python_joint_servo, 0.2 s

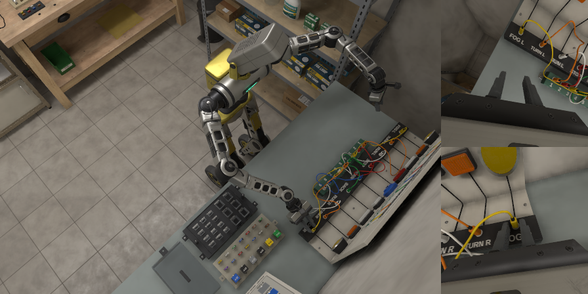R joints 81 33 -106 65 -148 32 76, 715 -241 902, 83 -1 -56, -1 -100 0, 22. L joints 103 59 -104 75 -95 68 33, 581 437 1012, 39 11 -91, 27 -96 0, 36. Torso joints 418. Base. Camera 726 -736 2469, -34 29 -89, 71 70 -5
right.servo_j([1.419, 0.574, -1.853, 1.134, -2.585, 0.550, 1.331])
right.gripper.move(0.022)
left.servo_j([1.803, 1.034, -1.820, 1.307, -1.666, 1.195, 0.571])
left.gripper.move(0.036)
torso.move(0.418)
base.move(0.000, 0.000, 0.000)

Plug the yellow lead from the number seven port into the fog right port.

right.servo_j([1.442, 0.651, -1.836, 1.284, -2.621, 0.624, 1.357])
left.gripper.move(0.076)
